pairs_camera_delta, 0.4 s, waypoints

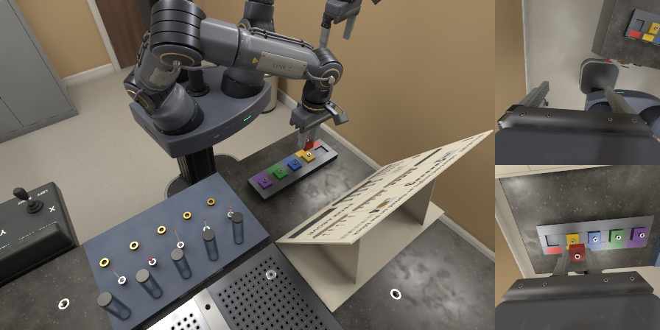R 166 -68 799, 0 64 76, -82 44 -37, 29. L 266 -376 871, 0 64 77, -74 52 -43, 110. Base. Camera 664, 0 -64 -77

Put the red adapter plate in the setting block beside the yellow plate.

R: position x=+58 y=-8 z=+35 rotation rx=+0.0 ry=+0.2 rz=-0.1 grip=-29 | L: position x=+1 y=+0 z=+0 | base forward=+0 left=+0 turn_left=+0.1
